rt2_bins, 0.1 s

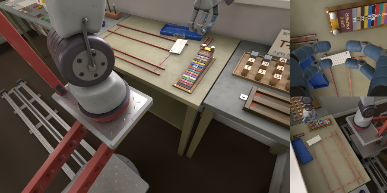R 743 -131 910, 0 0 -100, -99 13 0, 24, tips 18 -20 131, 18 20 131, -18 20 130, -18 -20 131. Base. Camera 174 -321 1225, 43 44 -78, 60 -79 -11

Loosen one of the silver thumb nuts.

0 129 127 117 128 128 128 207 128 128 128 128 128 128 128 128 128 128 128 128 128 128 128
